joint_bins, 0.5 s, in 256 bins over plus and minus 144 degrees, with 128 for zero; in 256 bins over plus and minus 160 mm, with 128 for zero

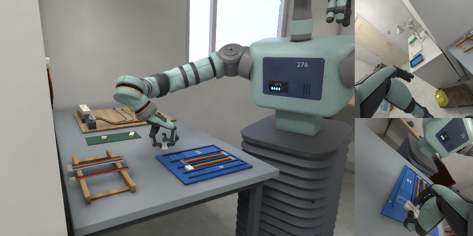R joints 63 53 -43 84 154 -131 -50, 477 -221 48, 0 0 -100, -78 63 0, 5, tips 15 26 90, 15 50 92, 6 37 55. L joints 136 82 -77 120 135 -109 104, 428 178 386, 0 0 -100, -100 0 0, 81, tips 13 10 103, 18 -89 104, 3 -90 105. Torso joints 183. Base. Camera 980 292 330, -71 -65 -25, -68 74 0

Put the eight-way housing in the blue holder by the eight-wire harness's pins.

134 119 121 122 130 120 123 0 128 128 128 128 128 128 128 128 128 128 128 128 128 128 128 128 255 128 128 128 128 128 128 128 128 128 128 128 128 128
